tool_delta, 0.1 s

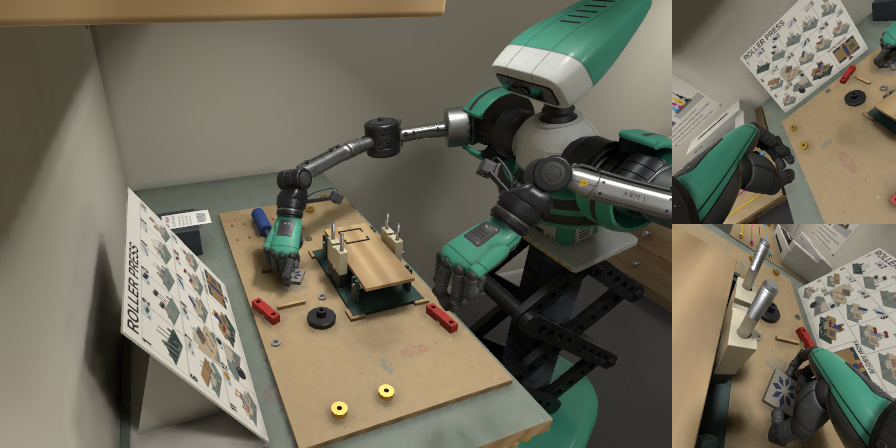R -95 602 859, 0 100 0, -17 0 -98, 30, tips 15 14 111, 16 76 112, 6 44 64, -10 41 58, -21 41 52. L 186 431 563, 0 100 0, 94 0 35, 4, tips 15 -38 125, 24 -56 125, 6 -57 125, -10 -40 66, -21 -39 60. Base. Camera 1415, 0 47 88, 100 -1 0

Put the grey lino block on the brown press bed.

R500502500500500500485t500507499i500497500m500500499r499501499l500500500 L500499500t500500500i500499501m500500500r500500500l500500500 B500500500
